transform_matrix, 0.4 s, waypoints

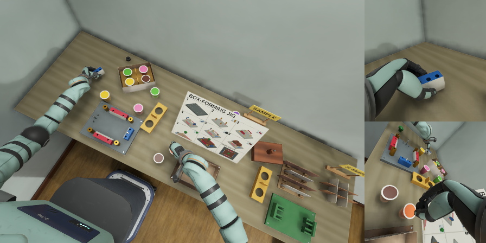R 427 -189 152, 0 0 -100, 57 82 0, 19, tips 13 22 104, 18 52 105, 4 54 105. L 655 402 24, 59 -22 -78, -35 -94 0, 24, tips 13 -20 104, 17 -57 105, 3 -58 105. Base. Camera 300 -187 964, 32 4 -95, 43 -90 11
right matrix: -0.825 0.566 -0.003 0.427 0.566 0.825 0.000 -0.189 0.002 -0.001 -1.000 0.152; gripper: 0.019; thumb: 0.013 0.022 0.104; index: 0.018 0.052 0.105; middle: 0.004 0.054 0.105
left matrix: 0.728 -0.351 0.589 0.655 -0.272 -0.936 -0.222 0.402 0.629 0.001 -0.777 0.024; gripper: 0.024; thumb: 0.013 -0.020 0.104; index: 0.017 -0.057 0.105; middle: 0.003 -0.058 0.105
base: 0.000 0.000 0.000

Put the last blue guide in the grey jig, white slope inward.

right matrix: -0.941 0.339 0.001 0.427 0.339 0.941 -0.006 -0.119 -0.003 -0.005 -1.000 0.133; gripper: 0.004; thumb: 0.015 0.035 0.101; index: 0.017 0.042 0.102; middle: 0.004 0.050 0.103
left matrix: 0.748 -0.279 0.603 0.617 -0.217 -0.960 -0.175 0.378 0.628 0.000 -0.779 0.075; gripper: 0.010; thumb: 0.015 -0.039 0.099; index: 0.017 -0.044 0.101; middle: 0.003 -0.050 0.103
